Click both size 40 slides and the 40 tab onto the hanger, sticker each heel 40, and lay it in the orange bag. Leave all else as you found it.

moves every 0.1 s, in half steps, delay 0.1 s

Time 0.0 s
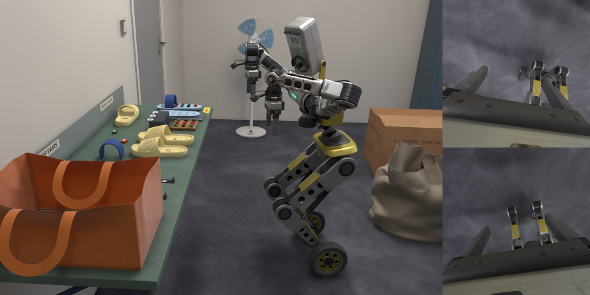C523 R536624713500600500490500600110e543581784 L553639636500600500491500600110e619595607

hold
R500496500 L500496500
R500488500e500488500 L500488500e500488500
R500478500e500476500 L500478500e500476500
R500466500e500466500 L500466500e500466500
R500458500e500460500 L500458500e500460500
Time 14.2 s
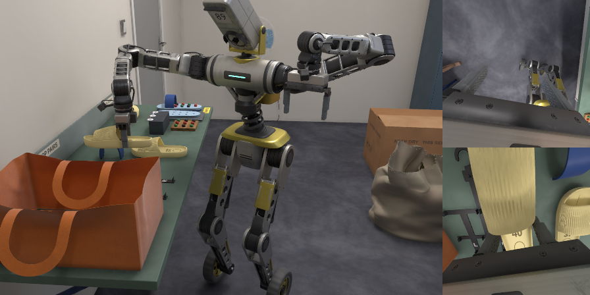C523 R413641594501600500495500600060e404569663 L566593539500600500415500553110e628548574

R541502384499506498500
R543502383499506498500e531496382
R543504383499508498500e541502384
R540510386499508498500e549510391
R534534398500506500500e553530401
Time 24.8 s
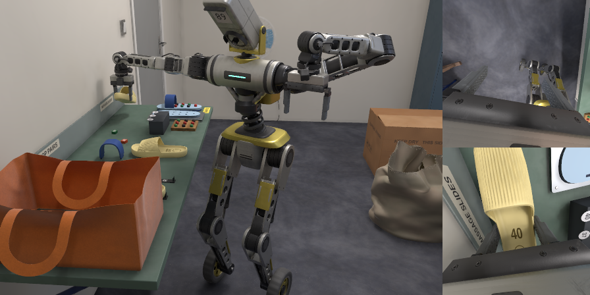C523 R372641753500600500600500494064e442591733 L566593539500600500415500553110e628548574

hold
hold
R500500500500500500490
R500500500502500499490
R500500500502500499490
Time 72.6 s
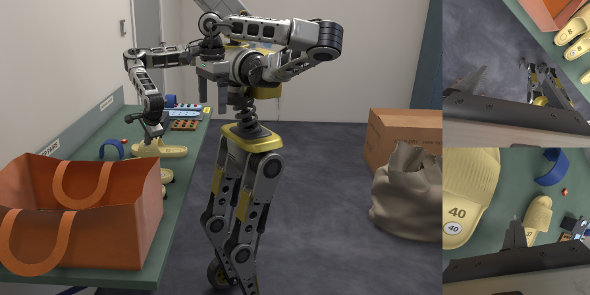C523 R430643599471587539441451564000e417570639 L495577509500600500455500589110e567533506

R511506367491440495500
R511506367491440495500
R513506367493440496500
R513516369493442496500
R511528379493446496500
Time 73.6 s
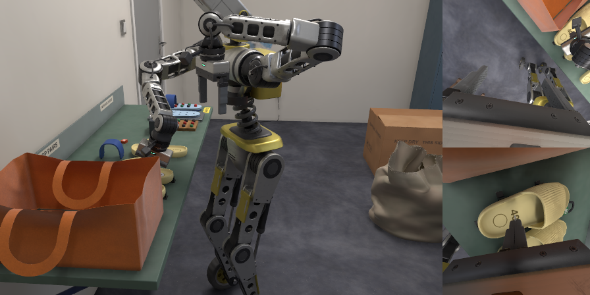C523 R436654551460591505409460509000e436577612 L495577509500600500455500589110e567533506

hold
R498500499
R498502499
R497510501
R495518503499500502500
R496520501
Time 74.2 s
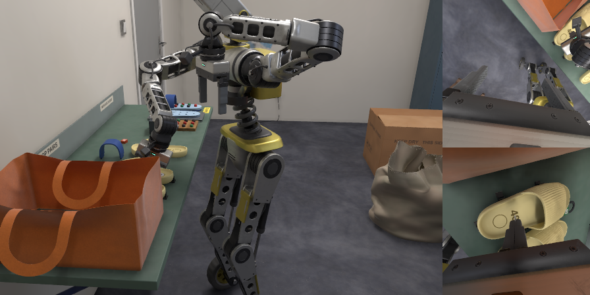C523 R435655551460591505409460509000e436578612 L496577509500600500455500589110e567533506

R498514499500500500513
R500508500
hold
hold
R504500499498500499500
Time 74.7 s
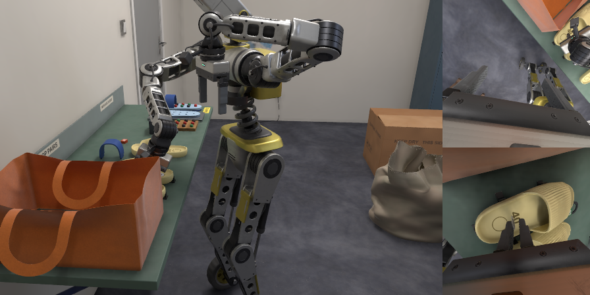C523 R434658551459591504409459509013e436579612 L495577509500600500455500589110e567533506

R518508498498500493500
R531518496499500485500
R535526497497500478500
R530528498496500473500
R520522498497500465500
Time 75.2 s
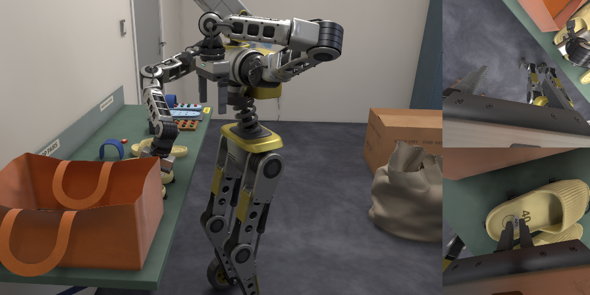C523 R441662550471596502405471510013e436583613 L496577509500600500455500589110e567533506

R509514499496498461500
R503512499496500463500
R500514500496500469500
R500512500498500480500
hold
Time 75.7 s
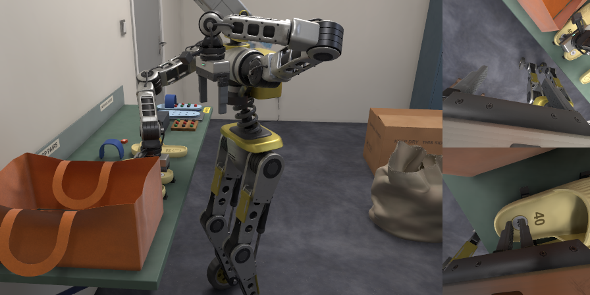C523 R443664550502600499401502510013e433587618 L496577509500600500455500589110e567533506

hold
R499488502
R499462502
R500428500
R502412501500500500540
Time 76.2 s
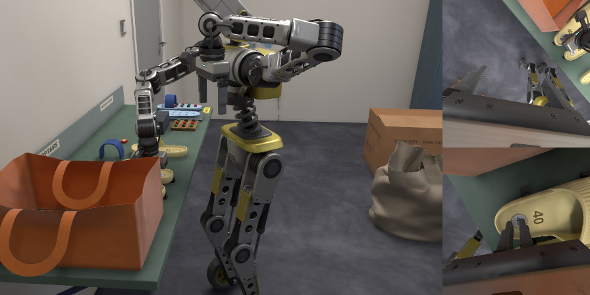C523 R443659550504600499401504510013e430583619 L495577509500600500455500589110e567533506

R500424500500500500540
R500446500500500500540
R500470500500500500540
R500490500500500500540
R500500500500500500516
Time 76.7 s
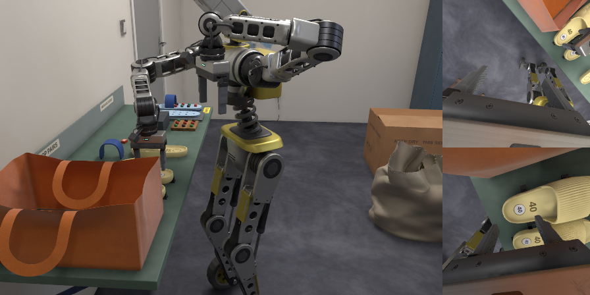C523 R443644550503600499401503510098e428576621 L496577509500600500455500589110e567533506

hold
hold
hold
B500500498
B499500490
B499500478
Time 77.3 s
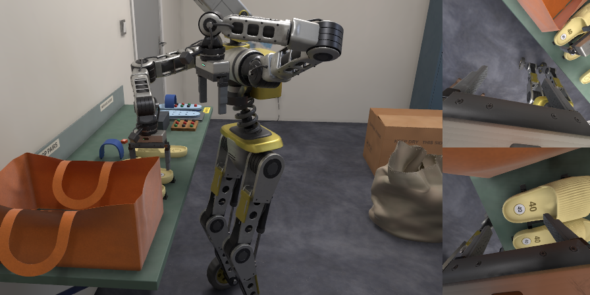C523 R443644551503600499401503511104e428576622 L495577509500600500455500589110e566533506

B498500466
R498500501 L498500501 B498500456
B497500446
B496500438
L498500500 B496500432
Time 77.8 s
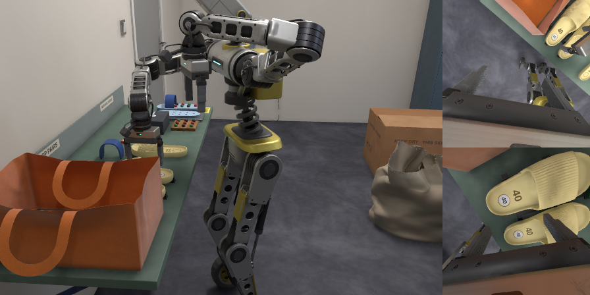C523 R433644565503600499404503526104e431576639 L479577516500600500470500595110e546532500

R500500502 B496501427
B496501423
B496500422
L500500502 B496500423
B496500425
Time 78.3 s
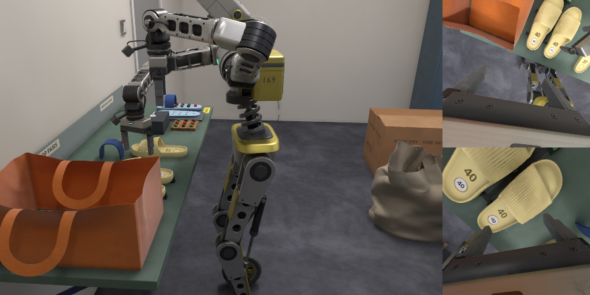C523 R423644593503600498415503552104e442576666 L453577533500600500498500600110e513532500

B496500428
B496500434
B496500442
L501500497 B497500450
R501500497 B498501460
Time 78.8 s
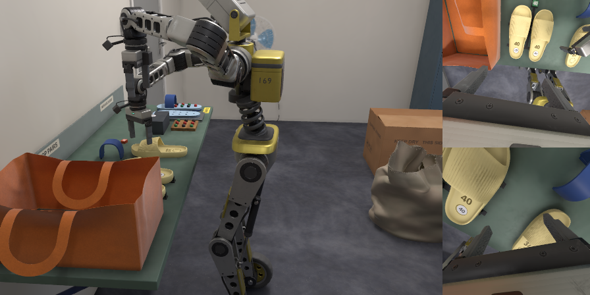C523 R422644619502600497430503572104e456576684 L435577554500600500523500597110e486532506

B499501471
R499500498 B499500482
R499500498 L502500499
hold
L501500497
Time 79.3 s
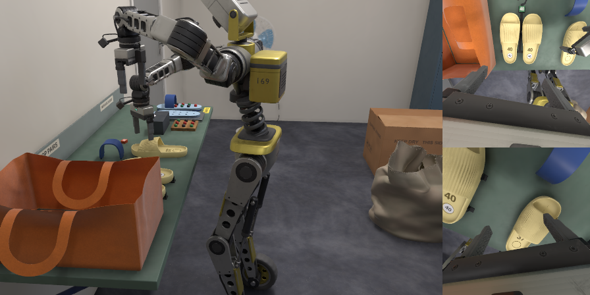C523 R422644627502600497436503577104e461576688 L431577561500600500530500595110e480532509

hold
hold
L500504500500500500494
L500524496500498500500
L499552494500494500500
